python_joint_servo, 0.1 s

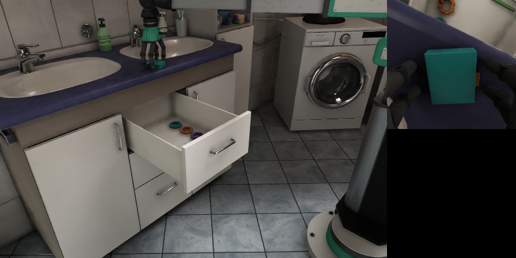R joints 61 225 261 0 -90 -87, 511 -848 328, 0 1 -100, 90 44 0, 85, tips 18 -51 147, 18 50 146, -18 50 146, -18 -51 147. Torso joints 834. Camera 1246 145 688, -60 -63 -49, -71 70 -3
arm.servo_j([1.073, 0.225, 0.261, 0.002, -1.576, -1.524])
arm.gripper.move(0.085)
arm.move_thumb(0.018, -0.051, 0.147)
arm.move_index(0.018, 0.050, 0.146)
arm.move_middle(-0.018, 0.050, 0.146)
arm.move_ring(-0.018, -0.051, 0.147)
torso.move(0.834)

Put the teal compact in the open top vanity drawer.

arm.gripper.move(0.075)
arm.move_thumb(0.018, -0.046, 0.147)
arm.move_index(0.018, 0.045, 0.146)
arm.move_middle(-0.018, 0.045, 0.146)
arm.move_ring(-0.018, -0.046, 0.147)
